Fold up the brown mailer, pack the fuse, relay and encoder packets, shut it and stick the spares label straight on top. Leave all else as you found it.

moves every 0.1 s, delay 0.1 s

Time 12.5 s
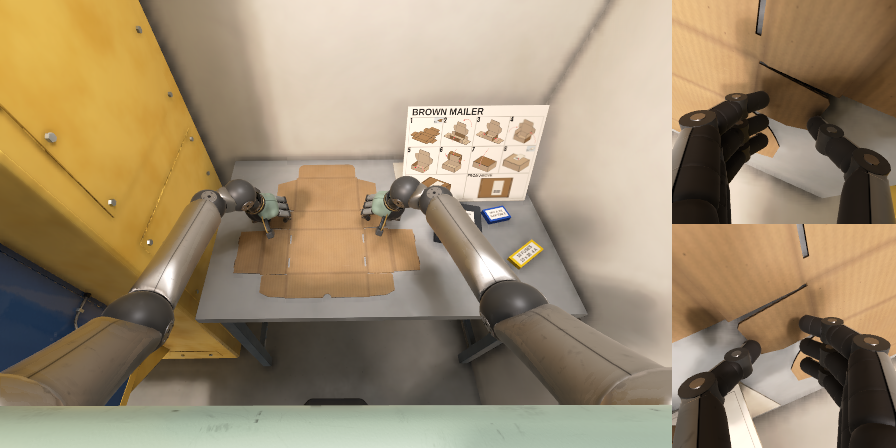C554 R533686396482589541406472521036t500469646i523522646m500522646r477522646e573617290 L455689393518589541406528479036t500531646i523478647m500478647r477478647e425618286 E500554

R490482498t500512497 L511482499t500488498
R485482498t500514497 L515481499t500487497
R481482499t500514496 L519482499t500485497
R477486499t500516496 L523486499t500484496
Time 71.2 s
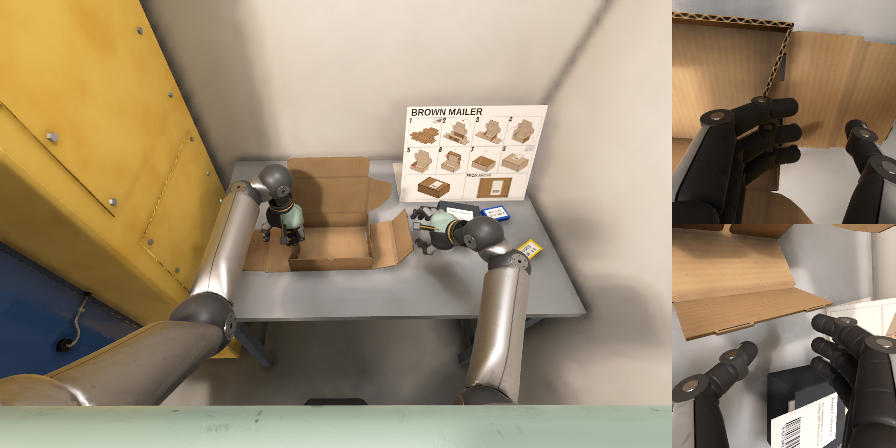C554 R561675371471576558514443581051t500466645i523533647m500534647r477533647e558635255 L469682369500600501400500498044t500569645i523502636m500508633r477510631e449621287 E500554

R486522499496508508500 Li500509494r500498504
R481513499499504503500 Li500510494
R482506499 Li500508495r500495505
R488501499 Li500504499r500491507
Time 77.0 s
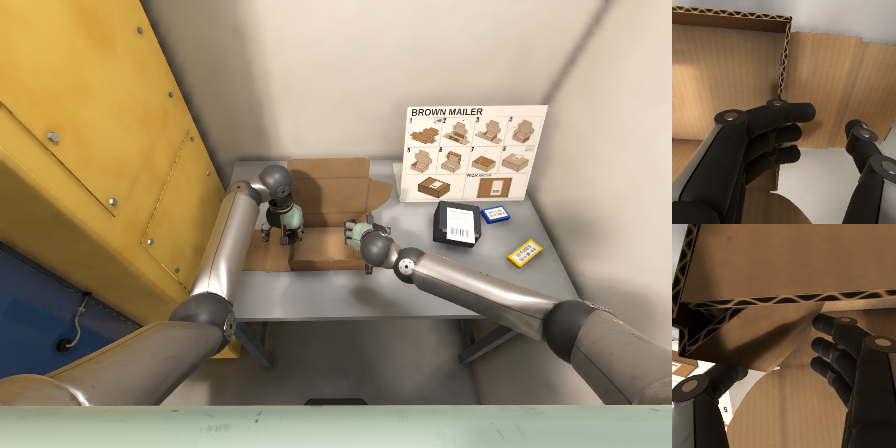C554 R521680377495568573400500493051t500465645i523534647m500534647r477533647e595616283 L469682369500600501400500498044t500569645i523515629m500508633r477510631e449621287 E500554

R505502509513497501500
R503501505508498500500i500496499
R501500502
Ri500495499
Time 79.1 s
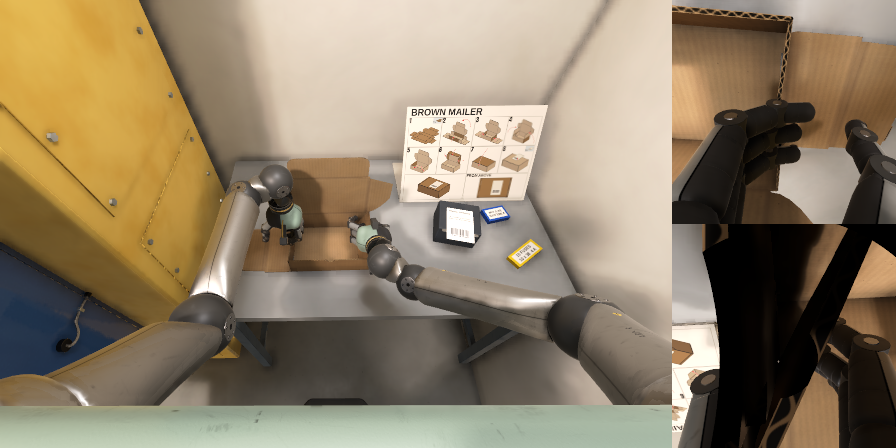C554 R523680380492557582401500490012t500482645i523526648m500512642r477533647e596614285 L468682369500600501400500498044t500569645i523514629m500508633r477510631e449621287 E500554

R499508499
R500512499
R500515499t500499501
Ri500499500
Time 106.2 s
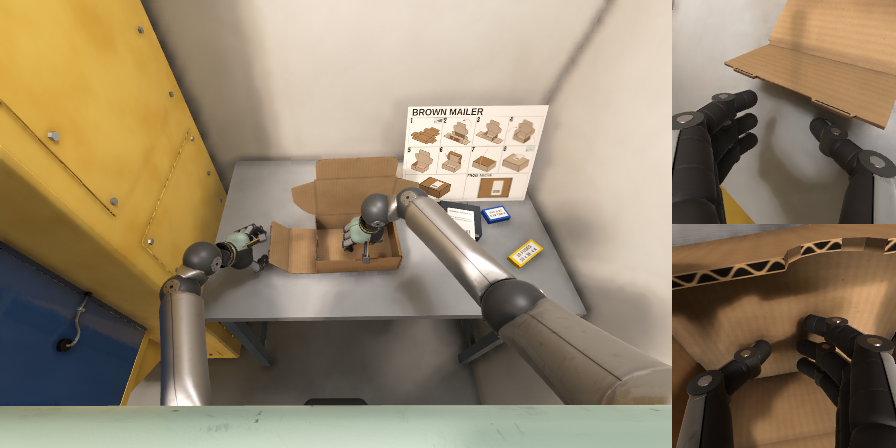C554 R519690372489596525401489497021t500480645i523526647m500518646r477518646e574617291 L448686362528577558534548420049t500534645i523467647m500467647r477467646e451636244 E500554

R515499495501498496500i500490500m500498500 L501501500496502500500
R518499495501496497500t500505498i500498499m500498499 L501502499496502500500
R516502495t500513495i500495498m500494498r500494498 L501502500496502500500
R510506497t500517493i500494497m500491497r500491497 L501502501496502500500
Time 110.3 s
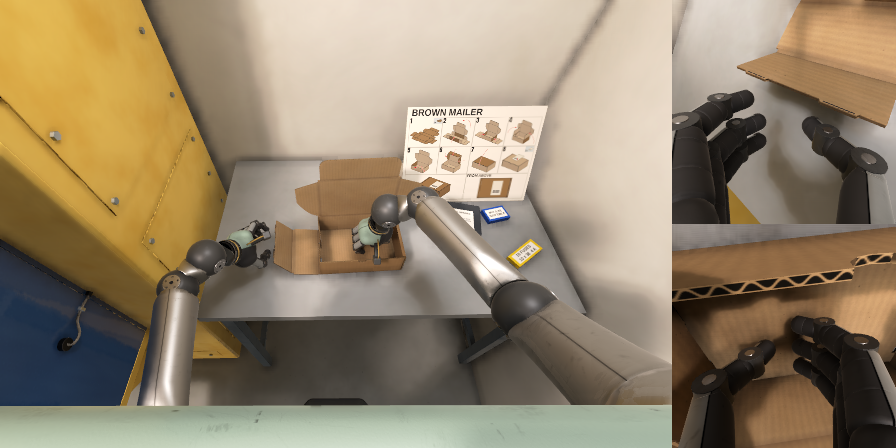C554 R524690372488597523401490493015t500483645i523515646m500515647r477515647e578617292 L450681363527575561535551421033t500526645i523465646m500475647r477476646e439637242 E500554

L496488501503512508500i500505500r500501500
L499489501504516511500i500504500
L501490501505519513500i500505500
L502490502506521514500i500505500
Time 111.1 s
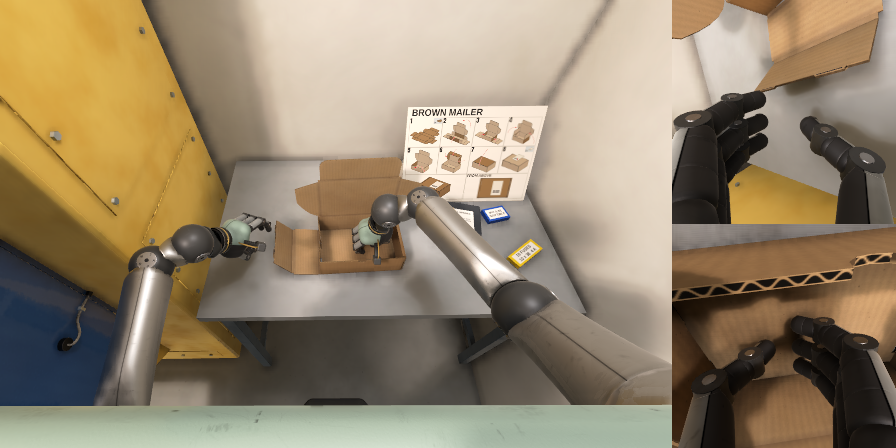C554 R524690372489597523401490493015t500483645i523515646m500515647r477515647e578617292 L450671363531576557470565430030t500525645i523475646m500477647r477478646e424634248 E500554

Ri500504505 L507495501507525516500
L508496501507525516500
L509498501506525516500
L509499500506525516500
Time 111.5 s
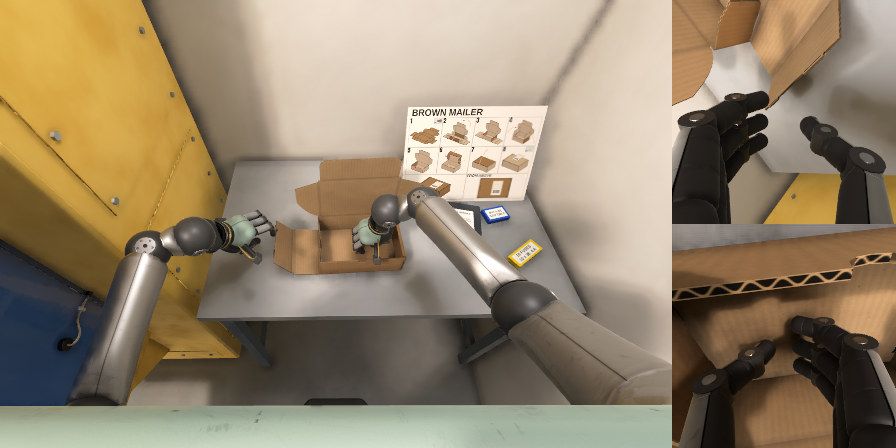C554 R524690372489597523401490492015t500483645i523515646m500515647r477515647e578617292 L453669363533578553432558456030t500525645i523478646m500477647r477478646e415630252 E500554

L508501500506525515500e489493513
L508503500505524514500
L510508500504518510500
L510516500502509505500
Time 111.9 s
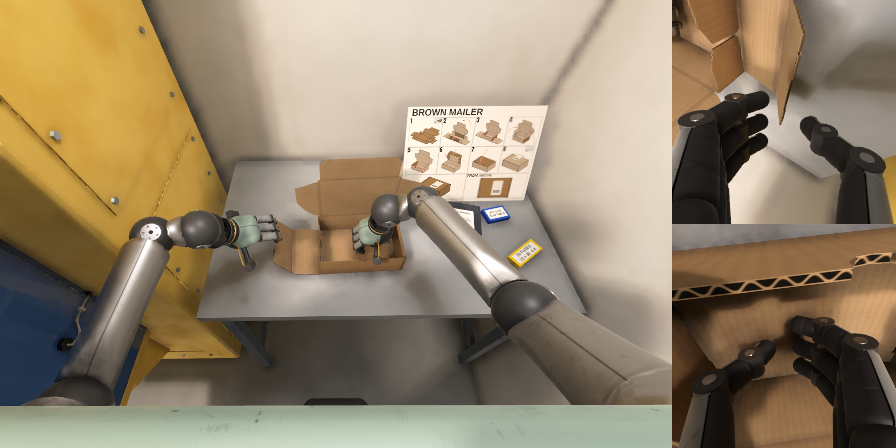C554 R524690372489597523401490492015t500483645i523515646m500515647r477515647e578617292 L456669362534581548410543491030t500525645i523478646m500477647r477478646e409627258 E500554

L512521501
Ri500505505 L516522502
L514517501
L508509500
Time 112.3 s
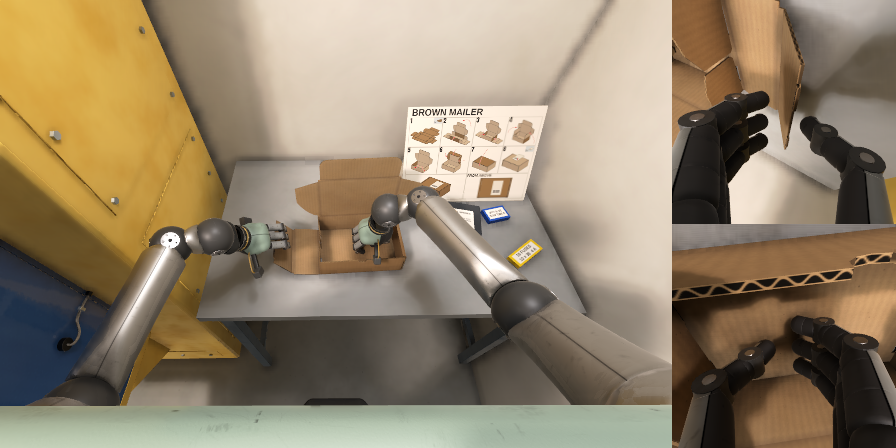C554 R524690372489597523401490492015t500483645i523515646m500515647r477515647e578617292 L461678362534582547409541495030t500525645i523478646m500477647r477478646e411628258 E500554

hold
L501500501
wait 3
L502500502
hold
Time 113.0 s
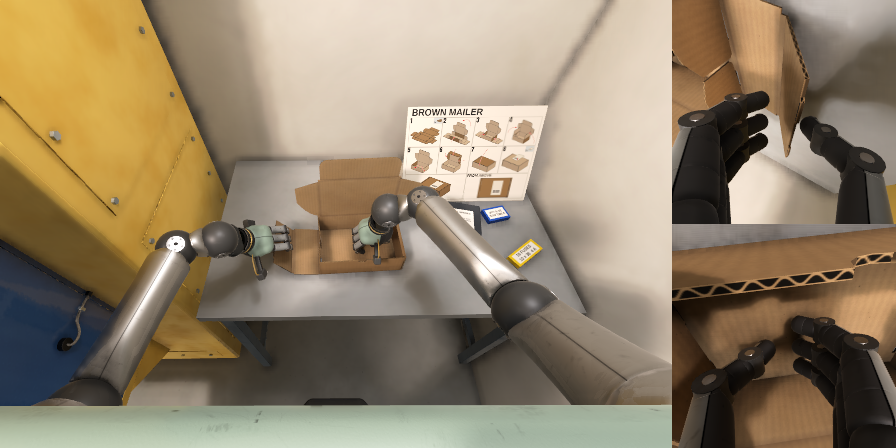C554 R524690372489597523401490492015t500483645i523516646m500515647r477515647e578617292 L462679362534581547409541495030t500525645i523478646m500477647r477478646e411628258 E500554

L502501502
Ri500505506
L502500501
L503501501t500498500i500501500m500502500r500501500
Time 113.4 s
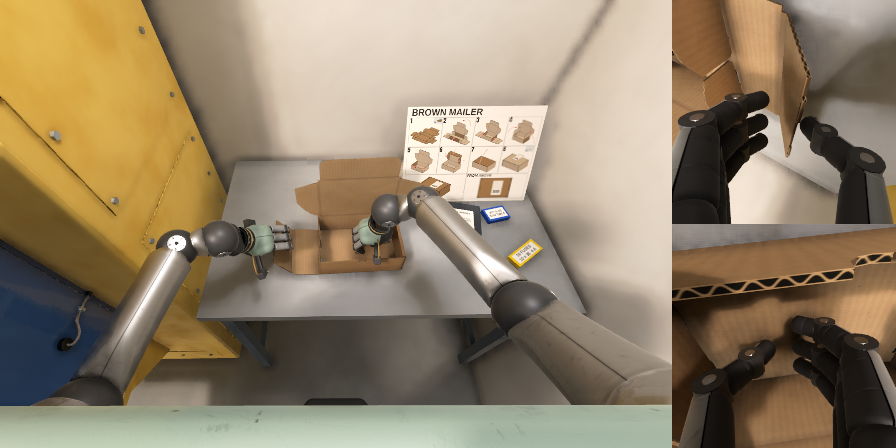C554 R524690372489597523401490492015t500483645i523516646m500515647r477515647e578617292 L462679363534581547409541495030t500525645i523478646m500477647r477478646e412628258 E500554

Ri500505505 L507503500500501501500t500495500i500504500m500505500r500504500
L511506500501501502500t500495500m500505500
L510506500502501504500t500495500i500504500m500505500r500504500
L507505500503502505500t500495500i500504500m500505500r500504500
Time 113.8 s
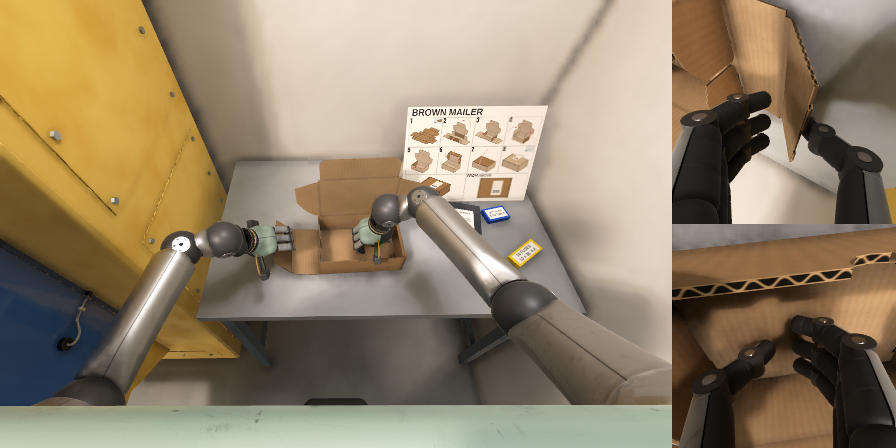C554 R525690372488597523401490492015t500483645i523515647m500515647r477515647e578617292 L464680363533582547408540496023t500522645i523480646m500481647r477480646e413628258 E500554

L504503500503502506500t500495500i500504500m500505500r500504500
L503501500503501506500t500495500i500504500m500505500r500504500
Ri500505504 L503500501503501505500t500495500i500504500m500505500r500504500
L503500500502501505500t500495500i500504500m500505500r500504500
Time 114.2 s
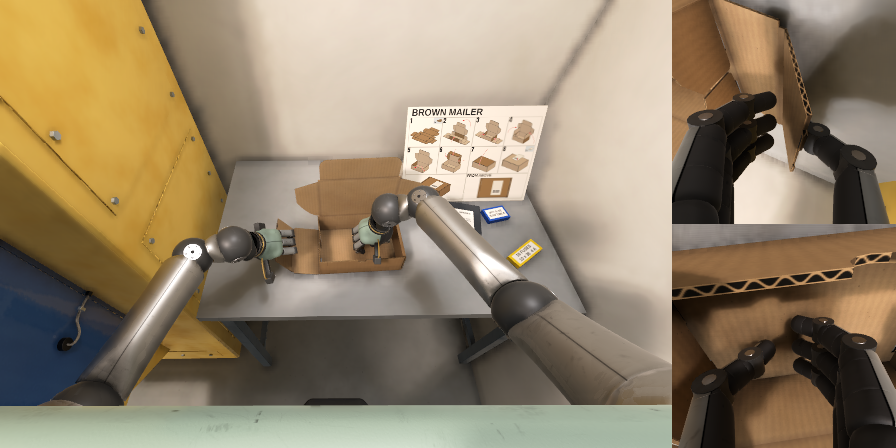C554 R524690372488597523401490492015t500483645i523515647m500515647r477515647e578617292 L466682362528582550405532500013t500517645i523484646m500486647r477484646e412629257 E500554

L502500501502501505500t500494500i500504500m500505500r500504500
L502499501502501505500t500499500i500504500m500505500r500504500
Ri500505504 L504495502503501506500t500501500i500504500m500505500r500504500
L508491502503500507500i500499500m500505500r500504500
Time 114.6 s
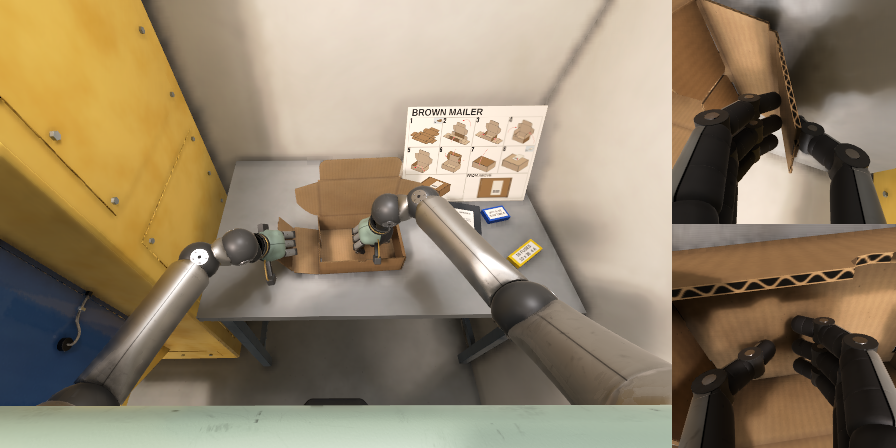C554 R524690372488597523401490492015t500483645i523516647m500515647r477515647e578617292 L466681362523582552403525502003t500512645i523488646m500491647r477489646e411628257 E500554

L513485502502499508500i500499500r500504501
L518480501502498509500r500504500
L524479501501496510500t500495498i500502500m500503499r500501500
L527481502500495510500t500485494i500507498m500507497r500505497
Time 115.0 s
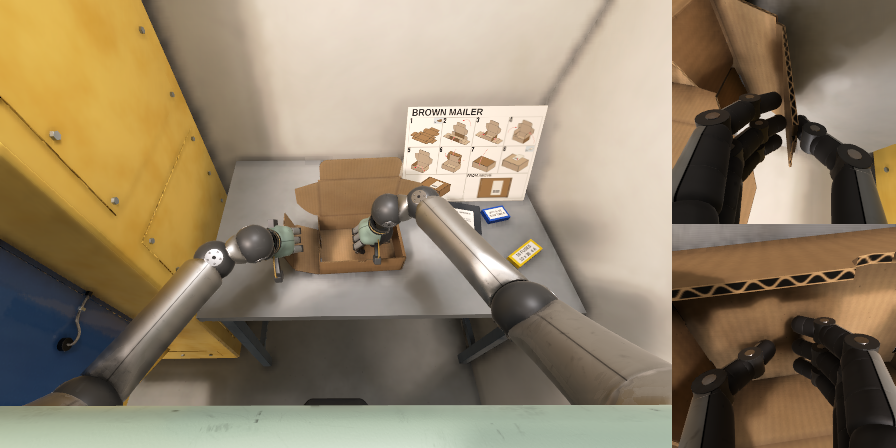C554 R525690372489597523401490492015t500483645i523516646m500515647r477515647e578617292 L471675363512582556401514502002t500515646i523488647m500495647r477493647e412628260 E500554

L529483503499494509500t500477488i500512495m500511494r500508495
L530486504499494508500t500477488i500512495m500513493r500510495
L530490503499495507500t500478488m500515492r500512494
L528494503500496505500r500514494
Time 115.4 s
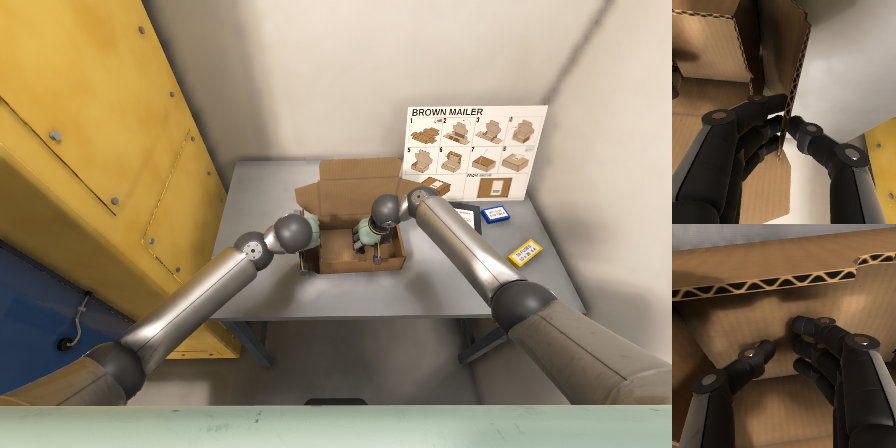C554 R524690372489597523401490492015t500483645i523516646m500515647r477515647e578617292 L482668363496583556400500494000t500511644i523497644m500496647r477493646e418626272 E500554

L518498502500498503500i500503499
Ri500504505 Lr500516493
hold
hold
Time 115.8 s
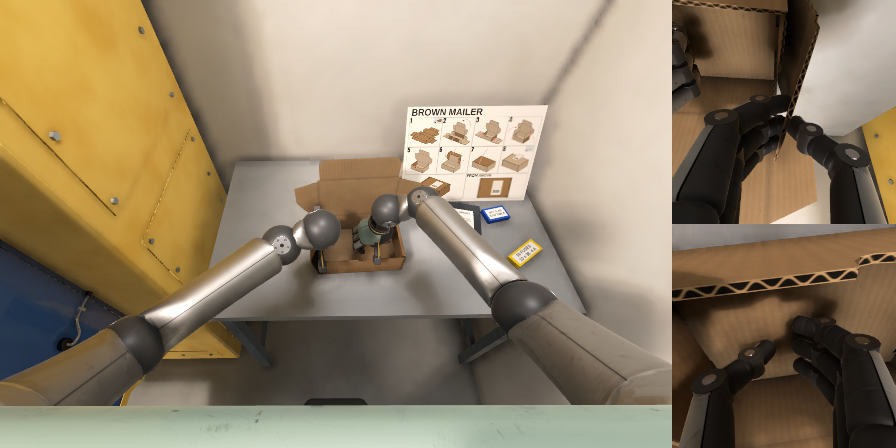C554 R524690372488597523401490492015t500483645i523516646m500515647r477515647e578617292 L489665364489582556401494491000t500511644i523498644m500496647r477492647e423623280 E500554

L492504501500501498500t500489495i500501499m500508497r500508497
L483506500500502496500t500499500i500501500m500501500r500500501
L479509499500503494500t500501500i500499500m500499500r500499500
L478510500500504492500
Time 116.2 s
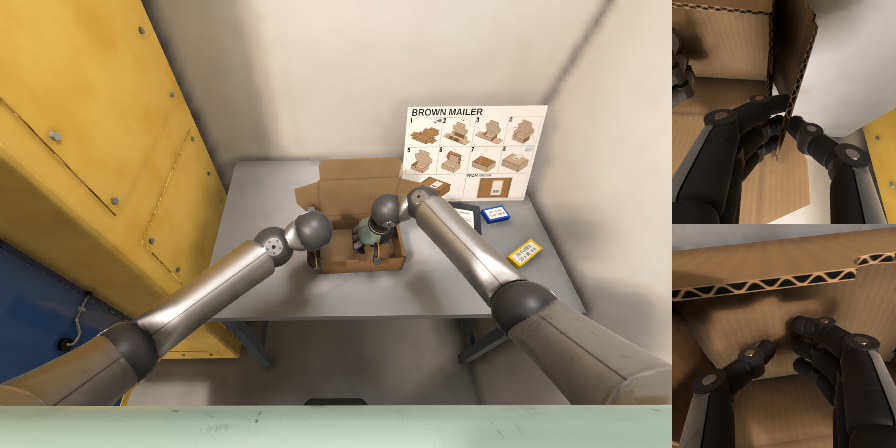C554 R524690372488597523401490492015t500483645i523516646m500515647r477515647e578617292 L485666364493583556400496493000t500511644i523497644m500495647r477491647e420624276 E500554

L476507499500505491500t500501499i500499499m500499499r500499499
L476503499500506491500i500499500r500498500
L480495499501505492500t500505500i500495500m500495500r500494500
Ri500504506 L485488499501504494500t500510500i500488501m500488500r500491500
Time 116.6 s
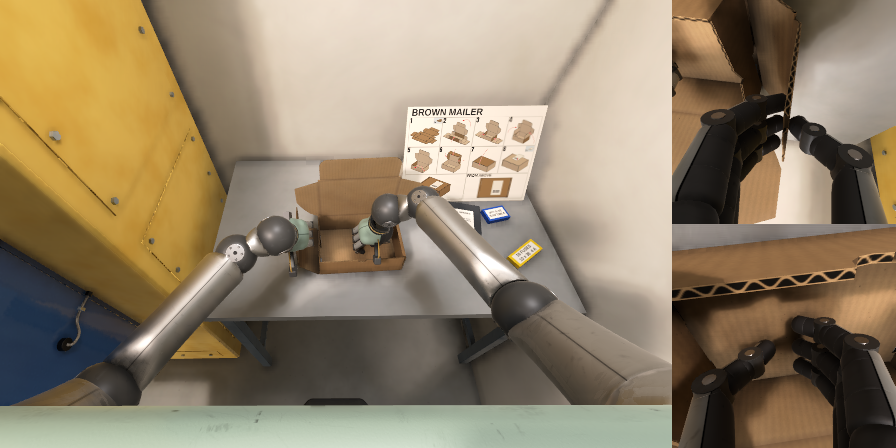C554 R524690372488597523401490492015t500483645i523516646m500515647r477515647e578617292 L476669363508583556400509500002t500514644i523494644m500494647r477490647e417629262 E500554

L492480499500502497500t500515500i500482501m500485500r500489500
L499475500t500514500i500483502m500484500r500488500
L500476500500496499500t500513500i500485501m500485500r500488500
L499482499501491496500t500511500i500488501m500486500r500488500
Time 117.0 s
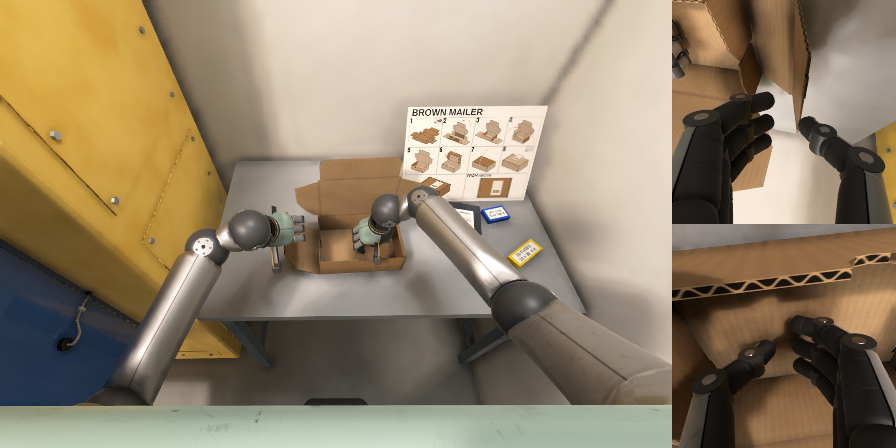C554 R525690372489597523401490492015t500483645i523515647m500515647r477515647e578617292 L471661362515581556401515504027t500525645i523480646m500481647r477480647e423632257 E500554

Ri500505504 L496487498503487493500r500491500
R507518498502500498500 L494490498504486490500t500504500i500494500r500494500
R507518498502500499500 L494494498505487487500t500501500i500497500
L494497498505487484500e487500475
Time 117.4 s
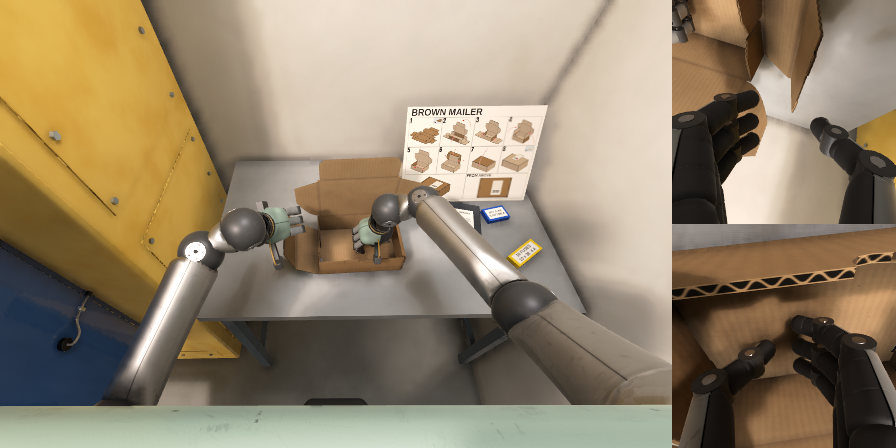C554 R524690372487596523401489492015t500483645i523516647m500515647r477515647e578617292 L469654361513578562404526488050t500535645i523468646m500468647r477468647e422633252 E500554

R506517497502500498500 L493499498505488482500
R506517497502500499500 L492501499506488480500
R506517498501500499500i500503504 L492504499505488479500
R506516498501500499500 L491505499503488479500
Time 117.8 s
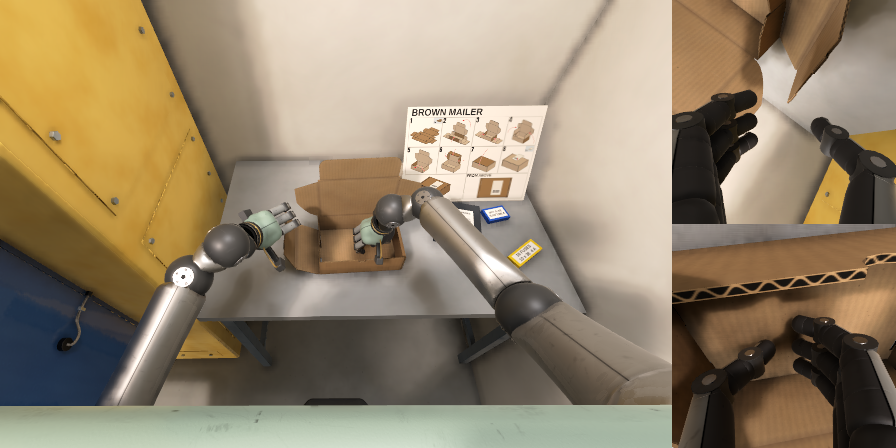C554 R525690372485596523401486492015t500483645i523516647m500515647r477515647e579617291 L466653360520568571419552474051t500535645i523467646m500467647r477467647e419633240 E500554

L491508500499487479500
R505516497502500498500 L491511502496486479500
R505516497502499499500i500502503 L491514503493485479500
L491517504490484479500
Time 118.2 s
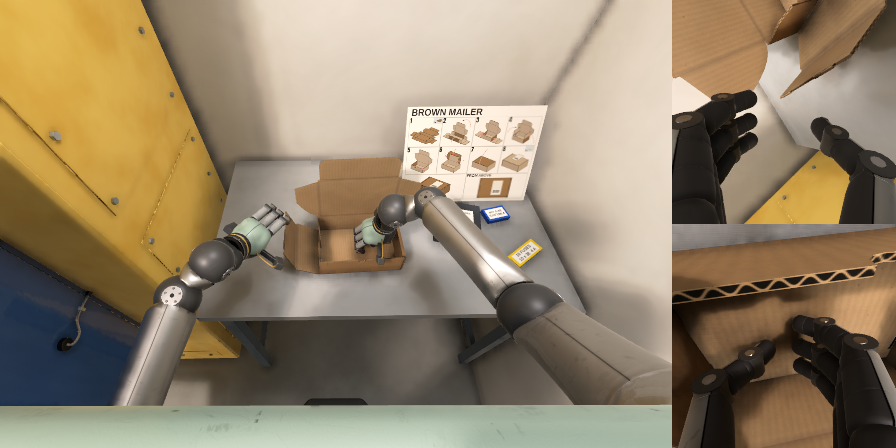C554 R525690372482596523402484491015t500483645i523517647m500515647r477515647e580617291 L462656360526560575446574459051t500535645i523467646m500467647r477467647e425635232 E500554

R505515498501500498500 L492520505486482481500
Ri500501503 L491522505483480483500
R504515497 L492525505481479485500
Ri500500502 L493527505480479485500
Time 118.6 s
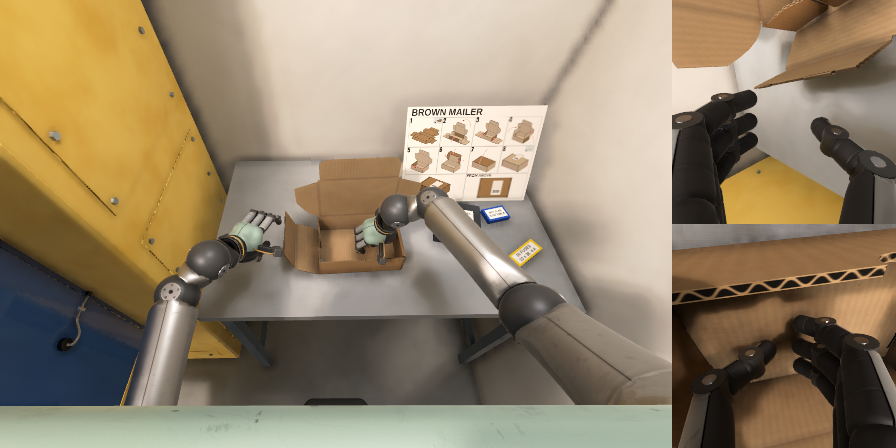C554 R525690372481595523402482491014t500484645i523517647m500515647r477515647e581617291 L457665361525567570484574435051t500535645i523467646m500467647r477467647e435636234 E500554

L493533503484479482500
Ri500499502 L496537501490480480500
Rt500499501 L504530500494486484500
Ri500498502 L514519501497492491500
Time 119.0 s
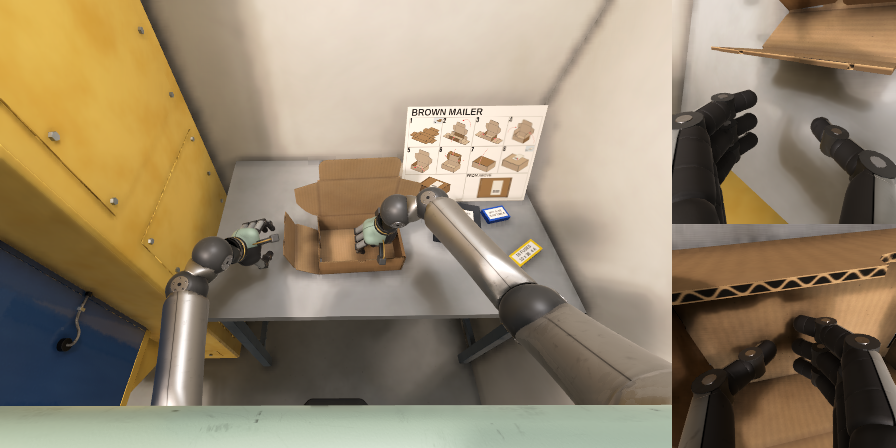C554 R525690371481595523402483491014t500484644i523518647m500515647r477515647e580617290 L454679362524576561525555421051t500535645i523467646m500467647r477467647e446637240 E500554

L520510502499497496500
Ri500497502 L522504501
Rt500498501i500497501 L514500501
Ri500496501 L505500501
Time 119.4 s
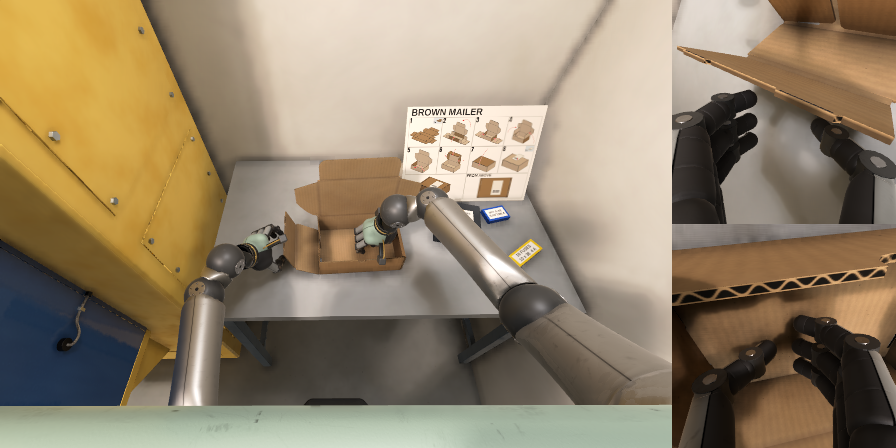C554 R525690372481595523402483491014t500484645i523518647m500515647r477515647e580617290 L462685362527575560536550421051t500535645i523467646m500467647r477467647e451637240 E500554

hold
Ri500495501
hold
Rt500497501i500495501
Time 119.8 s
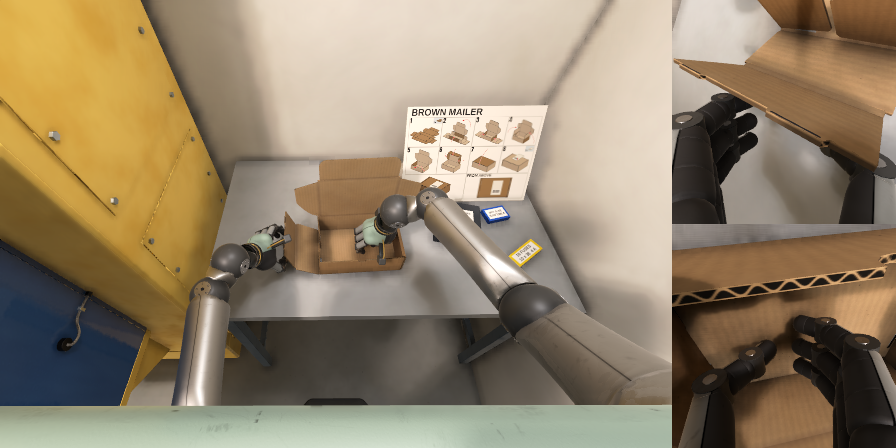C554 R525690372481595523402483491014t500484645i523517647m500515647r477515647e580617290 L463684363527575561536551421051t500535645i523467646m500467647r477467647e451637240 E500554

Ri500494500 L500500500
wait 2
Ri500493500
hold
Rt500497502i500493500
L505499501500500501500
Ri500492500 L513497502500501502500
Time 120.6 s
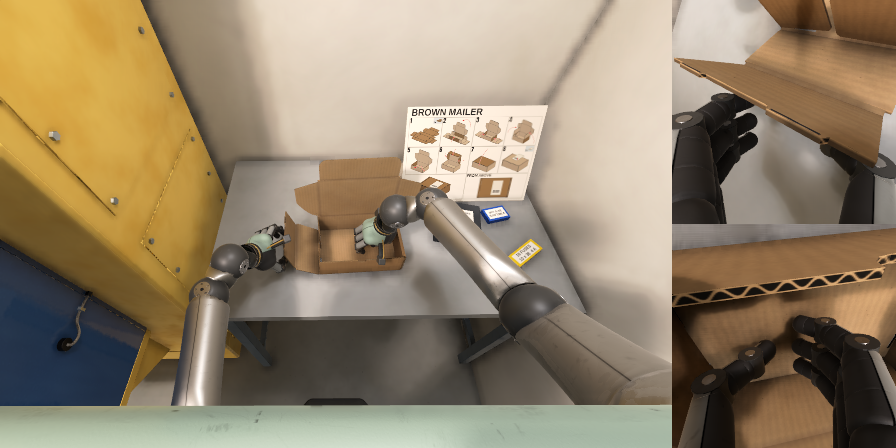C554 R525690372481595523402483491014t500483645i523517647m500515647r477515647e581617290 L463684362527575561536551421051t500535645i523467646m500467647r477467647e451637240 E500554

L518495503501503502500
L519495503501503502500
Ri500491499 L519494502501503504500
L519490502501503506500
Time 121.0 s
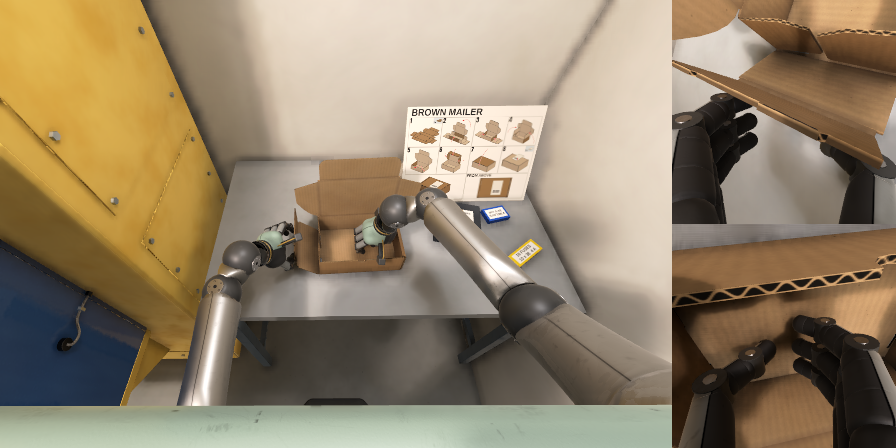C554 R525690372482595524402483491014t500483645i523517647m500515647r477515647e581617290 L470682363527575561531553421051t500535645i523466646m500467647r477467647e451637240 E500554

L518489501501503508500
Ri500490499 L517492501501502509500i500501500
L516494501501500509500
Ri500490498 L515495501501499509500i500502500
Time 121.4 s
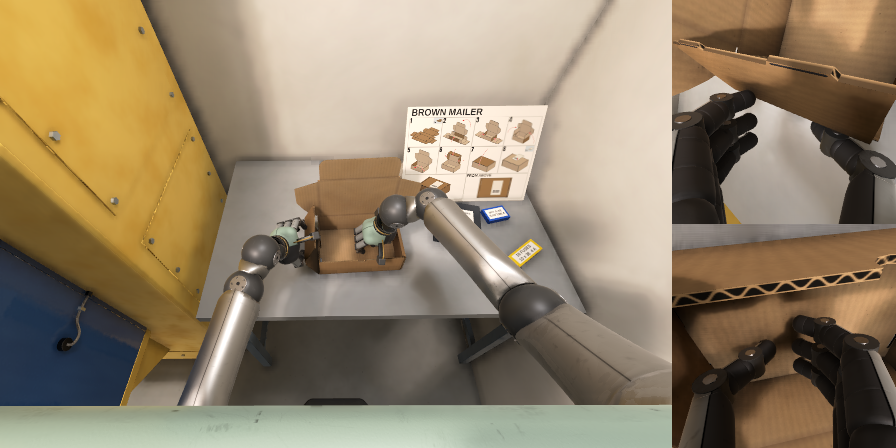C554 R525690372482595524402483491014t500483645i523517647m500515647r477515647e581617291 L477678364520577561522557421051t500535645i523466647m500467647r477467647e447637241 E500554

L518495502501500511500
Ri500490498 L524497502500500514500
Ri500489498 L521499502500503515500i500501500
Rt500497501 L513501502500508514500
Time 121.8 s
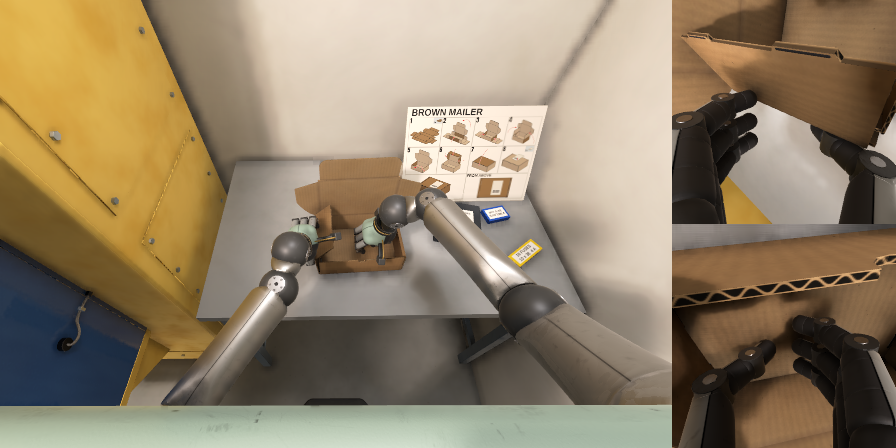C554 R525690372482595524402484491015t500483645i523517647m500515647r477515647e581617291 L486676364506578562511561422050t500535645i523467647m500467647r477467647e439636250 E500554

L507502502500511513500
L506502502500513512500
Ri500489497 L506501502499513512500
L507501502499513513500i500501500
